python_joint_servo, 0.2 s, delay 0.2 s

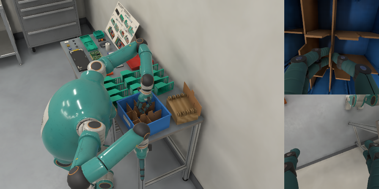R joints 106 124 -55 129 124 -100 -53, 299 -381 1042, -1 0 -100, 0 100 0, 126, tips 0 -75 146, 12 74 147, -12 74 147. L joints 114 62 -79 130 102 -80 -64, 352 94 884, -9 -5 -99, 90 42 -10, 0, tips 0 7 145, 12 -10 146, -12 -10 147. Torso joints 395. Base. Camera 243 -1112 2201, 6 71 -70, 100 -8 0
right.servo_j([1.845, 2.171, -0.952, 2.260, 2.160, -1.749, -0.925])
right.gripper.move(0.126)
right.move_thumb(0.000, -0.075, 0.146)
right.move_index(0.012, 0.074, 0.147)
right.move_middle(-0.012, 0.074, 0.147)
left.servo_j([1.984, 1.089, -1.370, 2.262, 1.774, -1.401, -1.113])
left.gripper.move(0.000)
left.move_thumb(0.000, 0.007, 0.145)
left.move_index(0.012, -0.010, 0.146)
left.move_middle(-0.012, -0.010, 0.147)
torso.move(0.395)
base.move(0.000, 0.000, 0.000)

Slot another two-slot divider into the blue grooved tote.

right.servo_j([1.845, 2.170, -0.951, 2.259, 2.161, -1.750, -0.925])
left.servo_j([1.982, 1.087, -1.373, 2.262, 1.770, -1.400, -1.112])
left.gripper.move(0.006)
left.move_thumb(0.000, 0.012, 0.144)
left.move_index(0.012, -0.012, 0.146)
left.move_middle(-0.012, -0.012, 0.146)
